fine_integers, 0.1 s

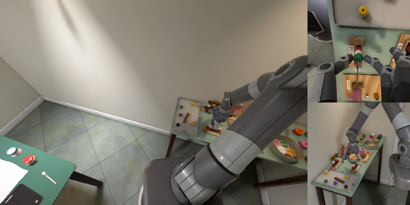R 419 -328 94, 0 -1 -100, 92 -38 0, 28, tips 0 -27 176, 30 94 176, 0 24 178, -30 94 176. Base. Camera 16 149 894, 62 -6 -78, -10 -100 0
41905,-32816,9353,26073,17414,-77,2828,0,-2736,17564,3034,9436,17587,0,2422,17836,-3034,9441,17650,0,0,0

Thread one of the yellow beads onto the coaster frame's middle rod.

41901,-32823,9341,26120,17446,-183,3354,0,-2955,17560,3034,10836,16887,0,2733,17835,-3034,11041,16850,-5,-1,-2
